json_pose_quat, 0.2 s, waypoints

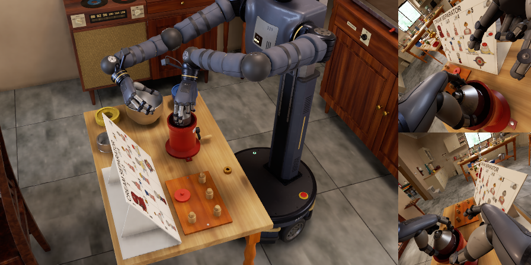R 610 -45 222, -66 56 -50, 65 76 0, 89, tips 15 -5 124, 23 99 125, 6 99 125, -10 40 66, -21 39 59. L 529 22 165, 0 0 -100, -76 -65 0, 61, tips 14 -8 124, 24 -84 126, 6 -84 125, -11 -43 56, -22 -42 51. Base. Camera 1229 1145 1228, -43 -62 -66, -82 57 0
{"right": {"position": [0.610, -0.045, 0.222], "rotation": [0.471, -0.297, -0.812, -0.173], "gripper": 0.089, "thumb": [0.015, -0.005, 0.124], "index": [0.023, 0.099, 0.125], "middle": [0.006, 0.099, 0.125], "ring": [-0.010, 0.040, 0.066], "little": [-0.021, 0.039, 0.059]}, "left": {"position": [0.529, 0.022, 0.165], "rotation": [0.001, 0.908, -0.420, 0.001], "gripper": 0.061, "thumb": [0.014, -0.008, 0.124], "index": [0.024, -0.084, 0.126], "middle": [0.006, -0.084, 0.125], "ring": [-0.011, -0.043, 0.056], "little": [-0.022, -0.042, 0.051]}, "base": [0.000, 0.000, 0.000]}

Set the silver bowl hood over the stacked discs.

{"right": {"gripper": 0.088, "thumb": [0.015, -0.004, 0.124]}, "left": {"gripper": 0.066, "thumb": [0.014, -0.005, 0.124], "index": [0.024, -0.088, 0.126], "middle": [0.006, -0.087, 0.125], "little": [-0.021, -0.041, 0.051]}}
